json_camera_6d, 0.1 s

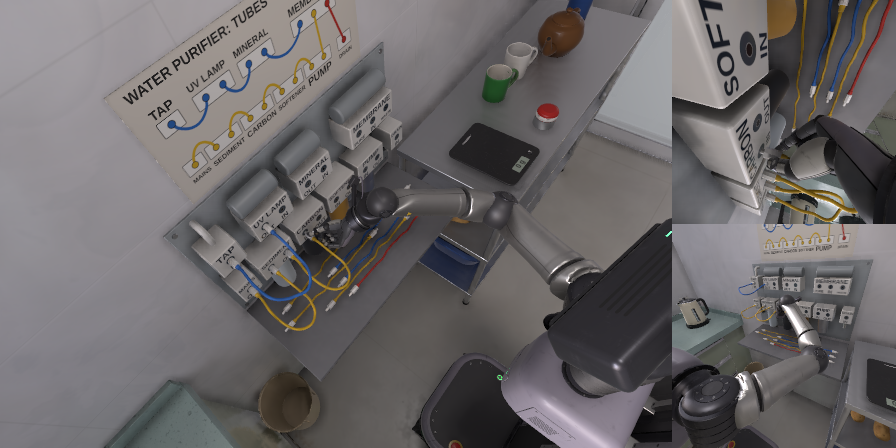R -57 31 919, -98 16 6, 15 61 78, 2, tips 12 29 105, 13 50 106, 5 37 53, -9 36 47. Base. Camera 1786, -15 -51 -85
{"arm": {"position": [-0.057, 0.031, 0.919], "rotation": [-0.088, -0.775, 0.626, 0.151, 0.611, 0.777], "gripper": 0.002, "thumb": [0.012, 0.029, 0.105], "index": [0.013, 0.050, 0.106], "middle": [0.005, 0.037, 0.053], "ring": [-0.009, 0.036, 0.047]}, "base": [0.000, 0.000, 0.000]}

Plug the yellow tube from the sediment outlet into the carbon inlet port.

{"arm": {"position": [-0.063, 0.025, 0.921], "rotation": [-0.086, -0.775, 0.627, 0.149, 0.612, 0.777], "gripper": 0.000, "thumb": [0.018, 0.064, 0.085], "index": [0.021, 0.016, 0.085], "middle": [0.005, 0.037, 0.053], "ring": [-0.009, 0.036, 0.047]}, "base": [0.000, 0.000, 0.000]}
